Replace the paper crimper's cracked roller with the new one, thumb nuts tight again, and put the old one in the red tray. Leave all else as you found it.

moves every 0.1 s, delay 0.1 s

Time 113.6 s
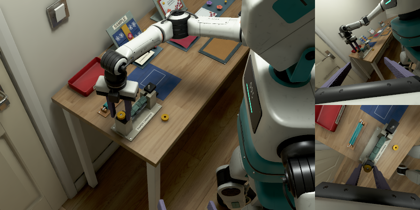C552 R464760441500600500597500477031e514704497 L515727348478537590595530510128e595740291

hold
hold
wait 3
R500499500500475500500
R500499500500450500500
R500498500500441500500
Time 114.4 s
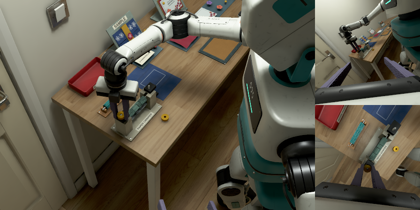C552 R464760441500600500600500503026e513703497 L515727348478537590595530510128e595740291

R500498500500441500500
R500498500500441500500
R500497500500441500500
R500497500500441500500
R500497500500441500500
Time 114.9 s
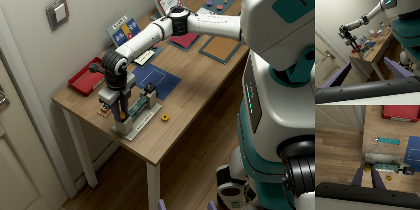C552 R464760441500600500530500595026e513700498 L515727348478537590595530510128e595740291

R500496500500441500500
R500496500500441500500
R500496500500441500500
R500496500500441500500
R500496500500441500500
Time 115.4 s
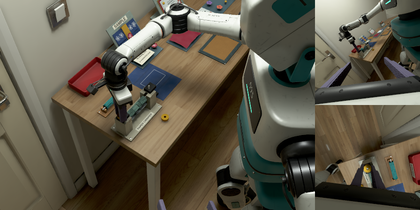C552 R464760441500600500436500576026e513698499 L515727348478537590595530510128e595740291

R500496500500441500500
R500496500500441500500
R500496500500441500500
R500496500500441500500
R500496500500441500500
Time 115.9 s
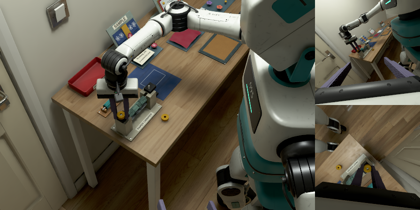C552 R464760441500600500407500464026e513696499 L515727348478537590595530510128e595740291

R500496500500441500500
R500496500500442500500
R500496500500442500500
R500496500500441500500
R500496500500441500500
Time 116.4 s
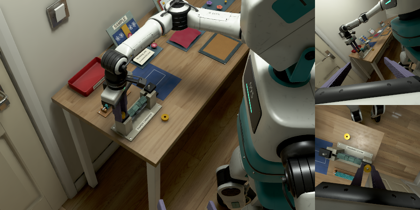C552 R465760441500600499491499400026e513695499 L515727348478537590595530510128e595740291

R500496500500445500500
R500497500500465500500
hold
hold
hold
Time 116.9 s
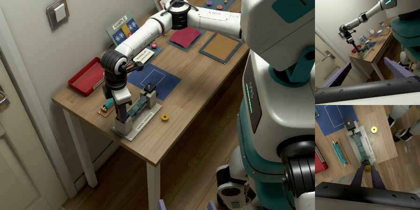C552 R465760441500600500543500410026e513695499 L515727348478537590595530510128e595740291

R500497500500500500512
hold
R500497500500501500500
R500497500500506500500
R500497500500526500500
R501502501501547500500
R501503500500557500500
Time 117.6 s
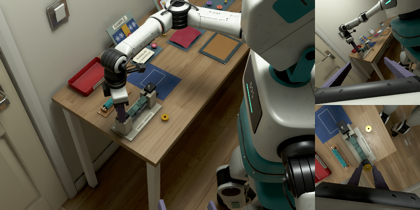C552 R464759441500600500506500400038e513694499 L515727348478537590595530510128e595740291

R501502500500559500500
R501501500500559499500
R500501500500559500500
R500502500500559500500
R501501500500558500500
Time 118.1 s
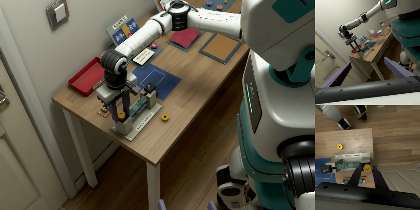C552 R464760441500600500413500451038e513696498 L515727348478537590595530510128e595740291

R500500500500558500500
R500500500500559500500
R500500500500559500500
R500500500500559500500
R500500500500559501500
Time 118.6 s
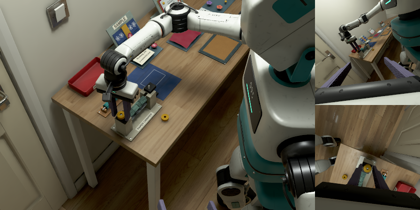C552 R464760441500600500418500557038e513698498 L515727348478537590595530510128e595740291

R500500500500559501500
R500500501500559500500
R500500501500558500500
R500500500500558500500
R500500499500559500500
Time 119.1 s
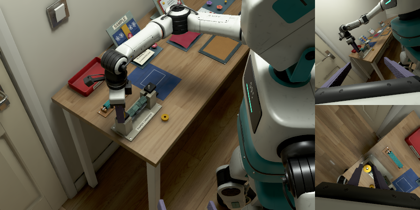C552 R464760441500600500515500599038e513700498 L515727348478537590595530510128e595740291

R500500500500559500500
R500500500500557500470
R500500500500546500500
R500500500500532500500
R500500500500517500500
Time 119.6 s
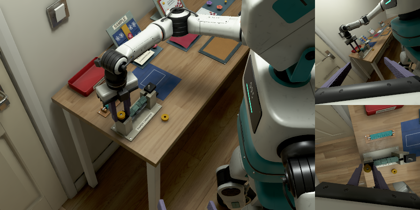C552 R464760441500600500589500545027e513702498 L515727348478537590595530510128e595740291

R500500500500502500500
R500500500500477500500
R500499500500454500500
R500499500500444500500
R500499500500443500500
